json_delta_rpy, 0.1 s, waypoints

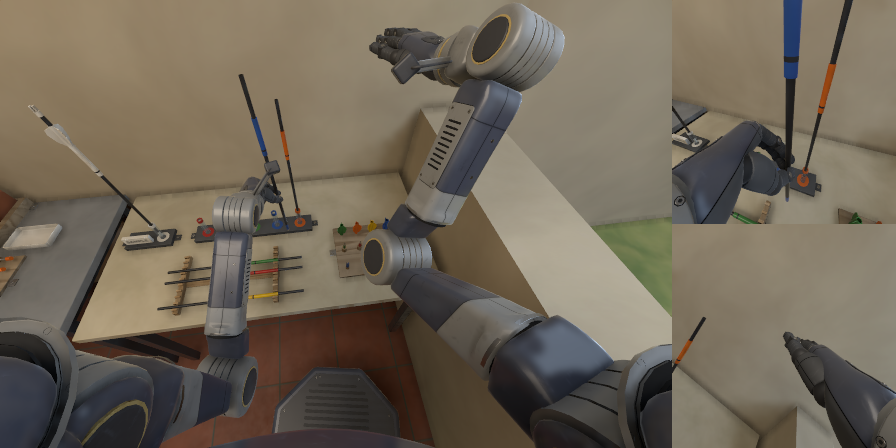R 604 -94 552, 44 16 -88, 83 30 47, 28, tips 55 104 74, 26 141 100, 5 153 102, -18 145 97, -40 123 85. L 565 182 281, 45 -40 -80, -70 -71 -4, 2, tips 15 -37 124, 24 -54 126, 6 -53 125, -9 -40 59, -20 -38 54. Base. Camera 107 3 790, 59 2 -81, 4 -100 0

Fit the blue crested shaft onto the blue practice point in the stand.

{"right": {"position": {"x": -0.8, "y": 0.1, "z": 0.4}, "rotation": {"roll": 0.3, "pitch": 0.6, "yaw": -0.3}, "grip": 0.29, "thumb": {"thumb_x": 0.3, "thumb_y": 0.6, "thumb_z": 0.1}, "index": {"index_x": 0.2, "index_y": 2.5, "index_z": -3.4}, "middle": {"middle_x": 0.2, "middle_y": -0.1, "middle_z": -0.1}, "ring": {"ring_x": -0.1, "ring_y": -0.2, "ring_z": 0.2}, "little": {"little_x": -0.5, "little_y": -0.2, "little_z": -0.1}}, "left": {"position": {"x": 57.7, "y": 62.2, "z": 10.0}, "rotation": {"roll": 0.2, "pitch": 0.0, "yaw": 0.7}, "grip": 0.00, "thumb": {"thumb_x": 0.6, "thumb_y": -6.5, "thumb_z": -3.0}, "index": {"index_x": -1.5, "index_y": 4.5, "index_z": -2.5}, "middle": {"middle_x": -0.4, "middle_y": 3.6, "middle_z": -1.7}, "ring": {"ring_x": -0.2, "ring_y": -0.3, "ring_z": -0.4}, "little": {"little_x": 0.8, "little_y": -0.2, "little_z": 0.8}}, "base": {"forward": 0.1, "left": -0.3, "turn_left": 0.0}}
